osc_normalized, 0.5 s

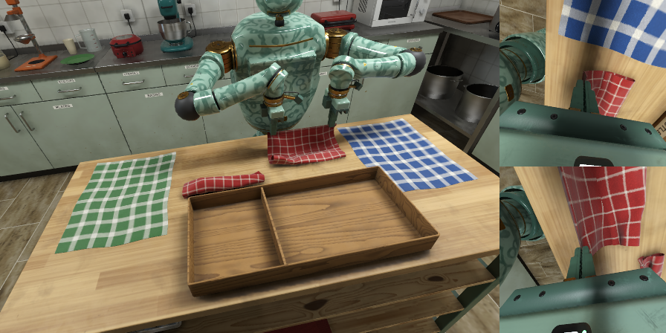R 384 -100 84, -10 1 -99, 99 -2 -10, 2. L 387 130 80, -10 0 -100, 100 -2 -10, 2. Base. Camera 1196 -319 606, -77 11 -63, 20 98 -6

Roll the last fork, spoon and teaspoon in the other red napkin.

[0.241, -0.018, 0.170, 0.002, 0.079, 0.001, 1.00, 0.231, -0.018, 0.156, -0.005, 0.088, -0.001, 1.00, 0.000, 0.000, 0.000]
